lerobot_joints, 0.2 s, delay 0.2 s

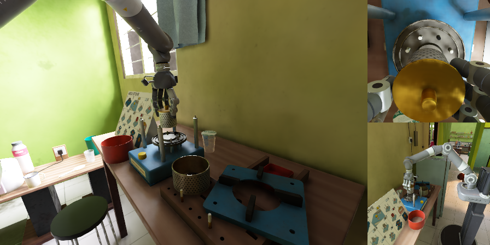R joints 9 42 32 78 -45 78 -77, 692 120 241, 0 0 -100, 18 98 0, 71, tips 0 -50 175, 30 35 178, 0 45 178, -30 32 178. Torso joints 924. Base. Camera 233 -449 400, 67 69 -28, 70 -71 -7
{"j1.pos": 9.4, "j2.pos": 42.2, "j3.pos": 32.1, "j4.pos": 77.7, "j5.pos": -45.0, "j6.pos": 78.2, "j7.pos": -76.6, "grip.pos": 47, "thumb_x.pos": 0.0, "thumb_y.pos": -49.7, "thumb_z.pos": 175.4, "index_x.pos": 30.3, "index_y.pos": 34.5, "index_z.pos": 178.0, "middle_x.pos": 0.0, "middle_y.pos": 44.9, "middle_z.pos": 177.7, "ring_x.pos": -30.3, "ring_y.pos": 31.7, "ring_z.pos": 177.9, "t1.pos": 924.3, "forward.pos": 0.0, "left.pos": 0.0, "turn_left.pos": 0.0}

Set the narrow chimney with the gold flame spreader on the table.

{"j1.pos": 9.9, "j2.pos": 38.8, "j3.pos": 30.5, "j4.pos": 70.8, "j5.pos": -45.8, "j6.pos": 89.6, "j7.pos": -71.2, "grip.pos": 37, "thumb_x.pos": 0.0, "thumb_y.pos": -35.1, "thumb_z.pos": 173.6, "index_x.pos": 30.3, "index_y.pos": 25.8, "index_z.pos": 176.2, "middle_x.pos": 0.0, "middle_y.pos": 38.1, "middle_z.pos": 176.8, "ring_x.pos": -30.3, "ring_y.pos": 23.2, "ring_z.pos": 176.0, "t1.pos": 924.5, "forward.pos": 0.1, "left.pos": 0.0, "turn_left.pos": 0.0}
